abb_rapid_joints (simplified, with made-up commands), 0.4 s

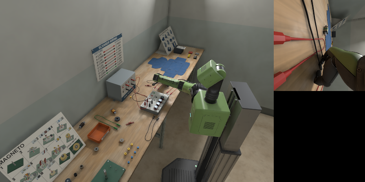R joints 14 58 58 -101 40, 253 -717 2, -74 -2 -68, 3 -100 0, 12, tips 17 28 106, 17 66 108, 6 44 74, -10 40 66. Torso joints 620. Base. Camera 323 805 1059, 14 -78 -61, -99 -17 -1
MoveAbsJ [14.4,58.5,58.1,-101.3,40.5], v10, fine, tool0;
g_MoveTo 12.3;
Set_thumb [17.1,27.8,106.2];
Set_index [17.3,66.3,107.9];
Set_middle [6.5,43.9,74.0];
Set_ring [-9.9,39.9,65.6];
Set_torso [619.5];
Set_base [0.0,0.0,0.0];

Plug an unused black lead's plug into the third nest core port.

MoveAbsJ [14.3,58.5,58.1,-101.2,40.5], v10, fine, tool0;
g_MoveTo 3.4;
Set_thumb [17.1,32.4,106.6];
Set_index [18.0,57.5,108.0];
Set_middle [6.5,43.9,74.1];
Set_ring [-9.9,39.9,64.9];
